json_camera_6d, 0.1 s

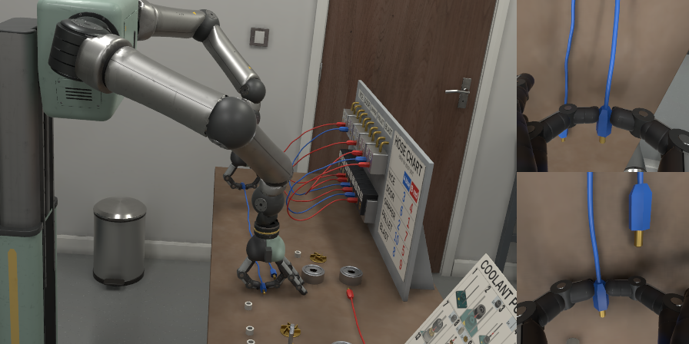R 13 284 1620, -4 94 33, 99 0 12, 8, tips 0 -16 128, 23 95 135, 0 9 128, -23 95 136. L -45 54 2062, -5 93 37, -98 3 -21, 8, tips 0 15 128, 23 -78 145, 0 -10 129, -23 -89 140. Base. Camera 818, 9 -94 -34
{"right": {"position": [0.013, 0.284, 1.620], "rotation": [-0.112, -0.337, 0.935, 0.993, 0.002, 0.119], "gripper": 0.008, "thumb": [0.000, -0.016, 0.128], "index": [0.023, 0.095, 0.135], "middle": [0.000, 0.009, 0.128], "ring": [-0.023, 0.095, 0.136]}, "left": {"position": [-0.045, 0.054, 2.062], "rotation": [0.206, 0.369, -0.906, -0.977, 0.029, -0.211], "gripper": 0.008, "thumb": [0.000, 0.015, 0.128], "index": [0.023, -0.078, 0.145], "middle": [0.000, -0.010, 0.129], "ring": [-0.023, -0.089, 0.140]}, "base": [0.000, 0.000, 0.000]}

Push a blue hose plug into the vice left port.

{"right": {"position": [0.012, 0.288, 1.620], "rotation": [-0.111, -0.336, 0.935, 0.993, 0.007, 0.121], "gripper": 0.000, "thumb": [0.000, 0.000, 0.118], "index": [0.023, 0.089, 0.140], "middle": [0.000, -0.013, 0.114], "ring": [-0.023, 0.088, 0.140]}, "left": {"position": [-0.044, 0.054, 2.062], "rotation": [0.206, 0.370, -0.906, -0.977, 0.028, -0.211], "gripper": 0.000, "thumb": [0.000, -0.001, 0.115], "index": [0.023, -0.079, 0.145], "middle": [0.000, 0.011, 0.117], "ring": [-0.023, -0.089, 0.140]}, "base": [0.000, 0.000, 0.000]}
